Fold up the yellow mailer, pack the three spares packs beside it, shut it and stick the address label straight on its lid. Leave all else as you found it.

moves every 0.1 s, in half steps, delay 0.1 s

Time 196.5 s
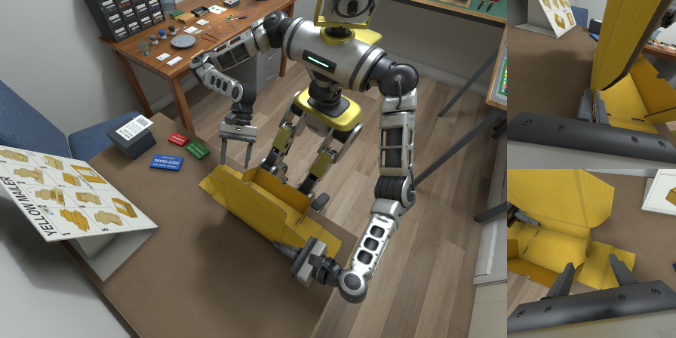C556 R489650351481570431402493520064e455628444 L519668298425534556560499580003e601642326

R530544482482554498500e527456406
R508568481490534500500e512440431
R494584480e506454458
R485570474507502493500e502470480
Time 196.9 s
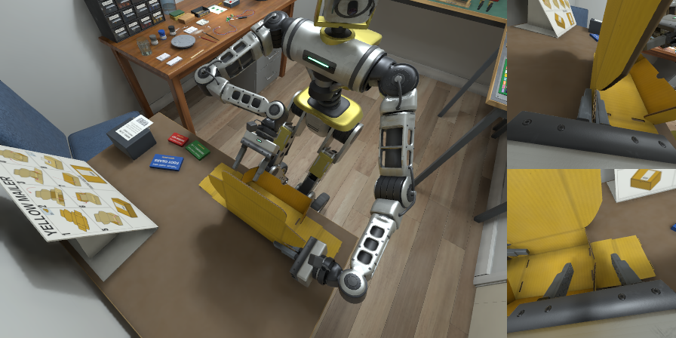C556 R495658347453560436419499559070e462623425 L519668298425534556560499580003e601642326

R477542465517500485490e500480490
R473522460527500479500
R477516461529500477462
R483512472522500484500
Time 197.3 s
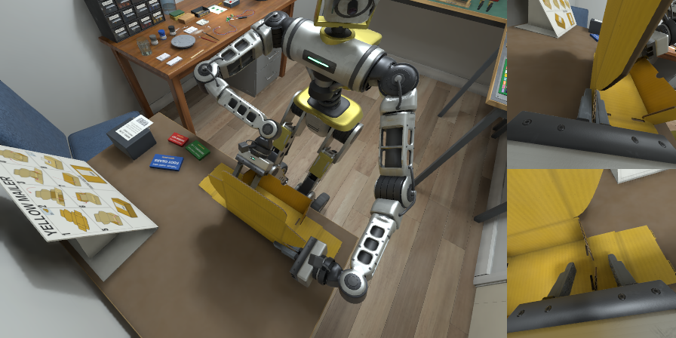C556 R491669340458571444420500560060e463618421 L519668298425534556560500580003e601642326

R495510487
hold
R502502500500500500478
R500502500
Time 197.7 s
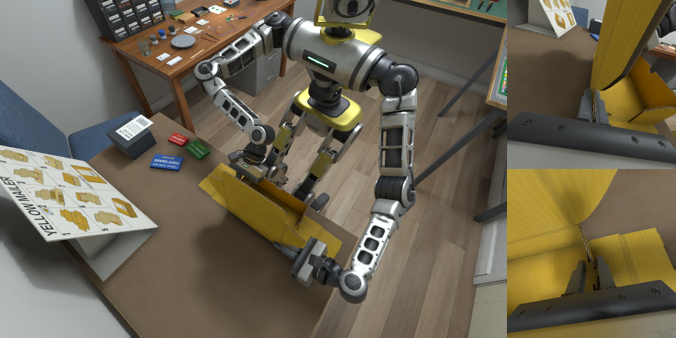C556 R489670336463579451420500560022e464617419 L519668298425534556560500580003e601642326

hold
hold
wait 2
L500500500498500500532
hold
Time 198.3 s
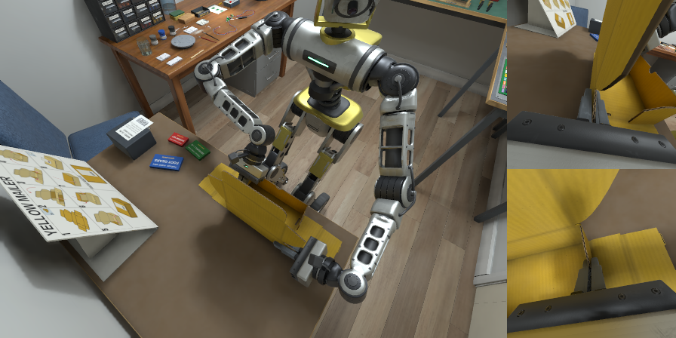C556 R489670336464579451420500560003e464617419 L519668298425534556560499580003e601642326

hold
L500502498500500500500
hold
L500500500
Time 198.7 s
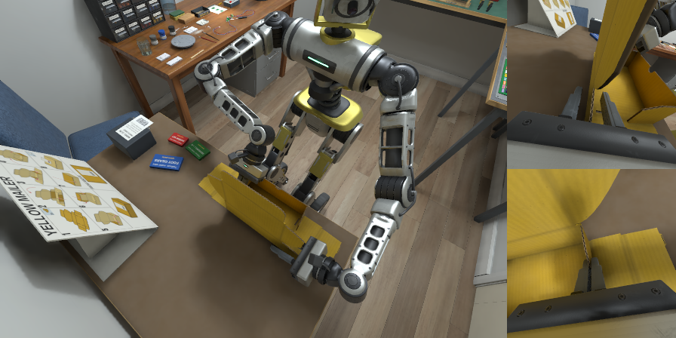C556 R489670336463579451420500560002e464617419 L519668298425534556560500580035e602642326

L512498492
L545500468498500498500
L570500457497498495500
L569500483
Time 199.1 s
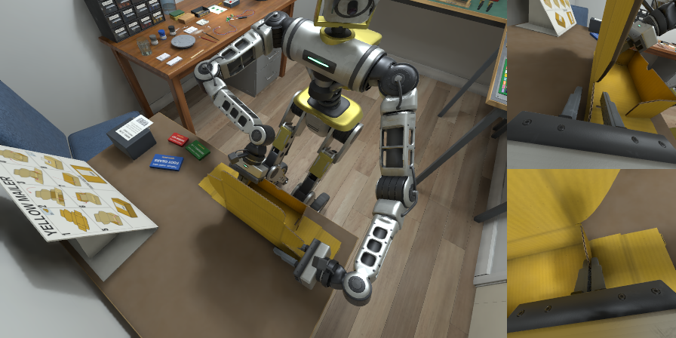C556 R489670336463579451420500560002e464617419 L526668294425536556560500580035e604640325

L549500520
L523500546500498500500
L501500555502492502492
L479500553503486505500e552522533
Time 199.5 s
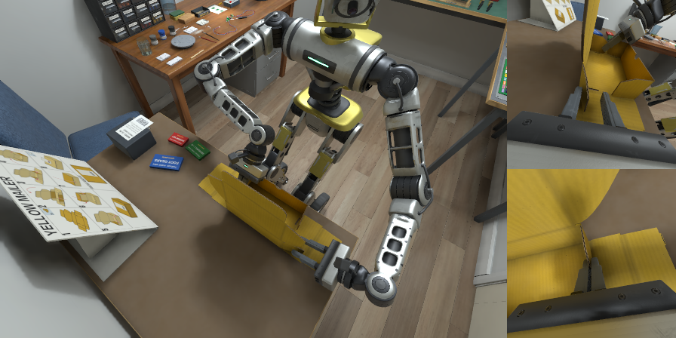C556 R489670336464579451419500559002e464617420 L534668297424537554558500581035e614643328

L461500541503480505473
L448500524502476502500
L443502509500474500500
L448500495500474500500
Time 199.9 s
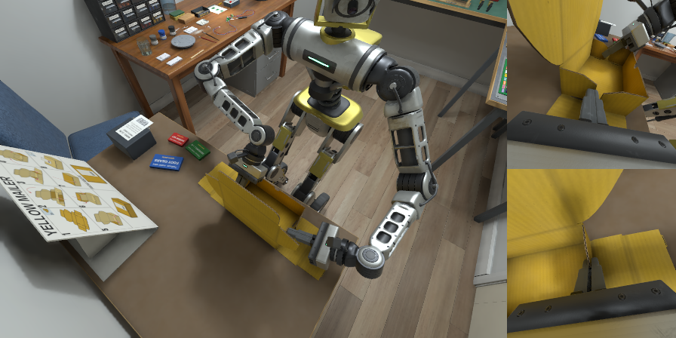C556 R488670336463579451420500561003e464617419 L526668306416534541544500590000e623648335

L460500488500476500500
L477500491500486502500
L507498495498498498500
L552490496495512487500
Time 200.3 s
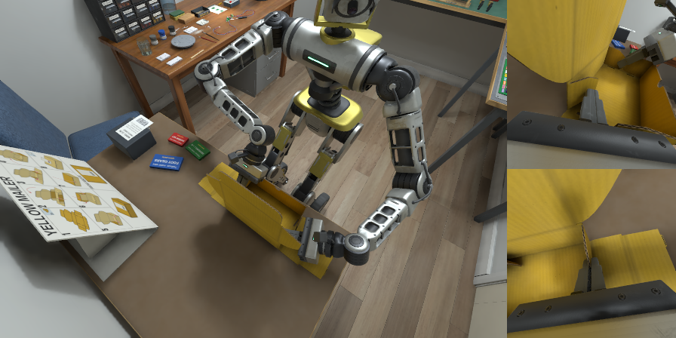C556 R488670336463579451420500560003e464617419 L519668305411534530532500595000e622650336

L590482490489518475500
L604474480474514468500
L600472478457510471500
L591474486440516486500
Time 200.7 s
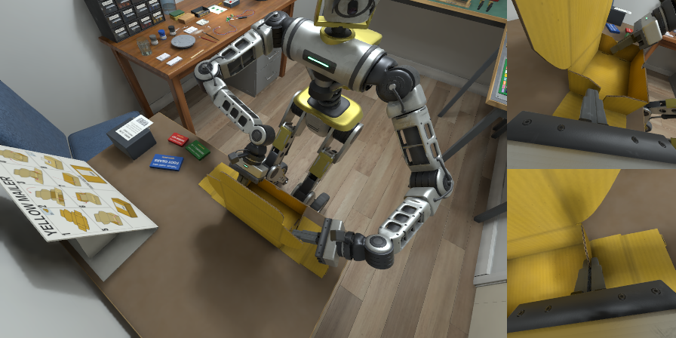C556 R489670336463579451420500560003e464617419 L535664302420551533540504591000e632640333

R500502500498500500500 L580482496433524499500e586426520
R500502502496500497500 L567486501438526504500
R500502502497500495500 L554486505444524503500e556474538
R498502502495500493500 L554488505444524505500e541526557
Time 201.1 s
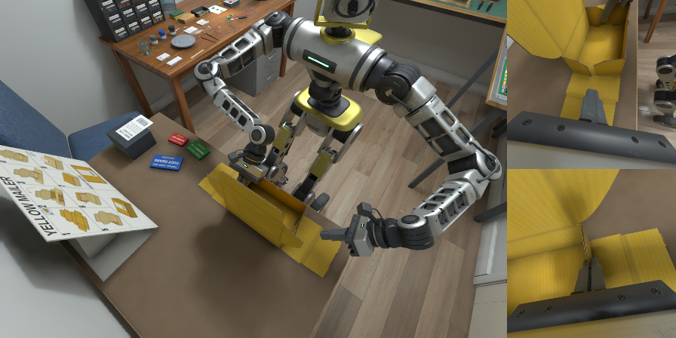C556 R489670336464579450420501560002e464617420 L552660301427566515553541574000e650624336

R498502502493500493500 L567488501436528505500e539552579
R498502502492500490500 L578492499430528504500
R498502502492500490500 L577506501430526502500
R498502500493500493500 L561538502444522503500
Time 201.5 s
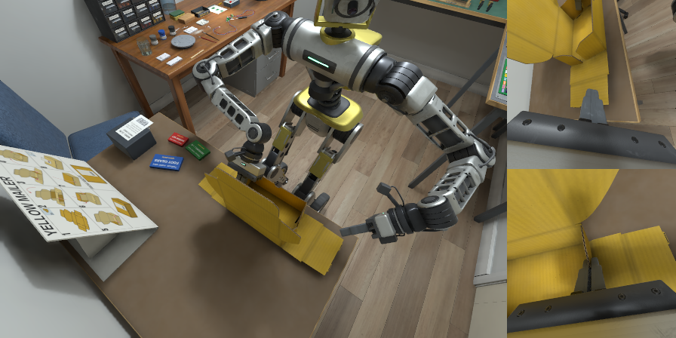C556 R488670337468579447420508560002e462618423 L566657301426567498562570535000e658632352

L533578501473512501500
L510584500
L500546498500500500500
L500512500
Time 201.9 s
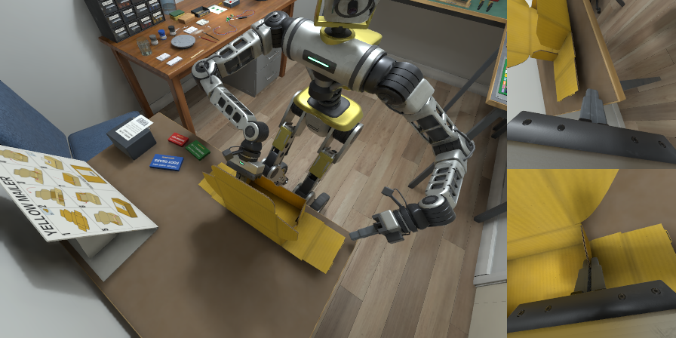C556 R488670337471578445420512559002e461619424 L575670302424564489564576510000e659641365

hold
hold
L480500496
L458500494
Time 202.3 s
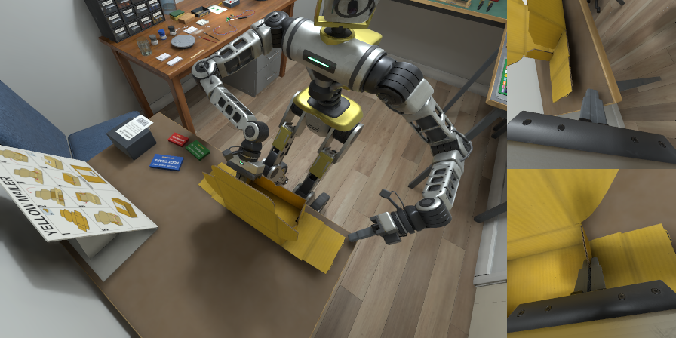C556 R488670337471578445420512559002e461619424 L575671302424564489564577510000e659642366

L451500492
R498502500500500500500 L455496493500504500500
R500502500503500505500 L467474503500520500500
R500502498506500509500 L477450512500540500500
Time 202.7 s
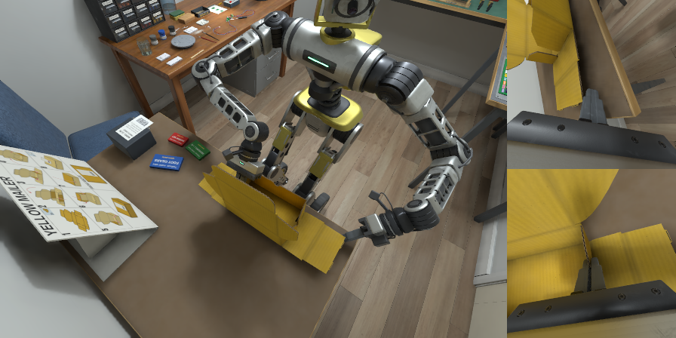C556 R488670337471578445420512559002e461619424 L565671300424564490564576509000e656642359

R505504497506498509500 L469444510500556500500
R505504497506498509500 L460448498500560502530e461444400
R505504497505498507500 L458464494500556502500e451448408
R509506498505496505500 L462482496502548502500e436486432
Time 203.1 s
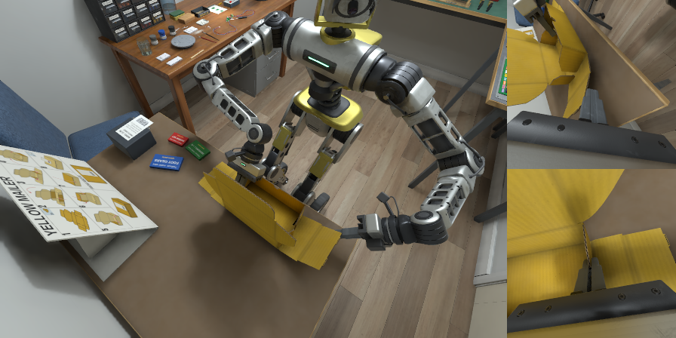C556 R487670337465578449421504561003e463618421 L559660301426565517563576485012e651633342

R508506500504494503500 L462496496502544502529e420522451
L455502501502540502500
L448500506502530502505
L446496514502516500500
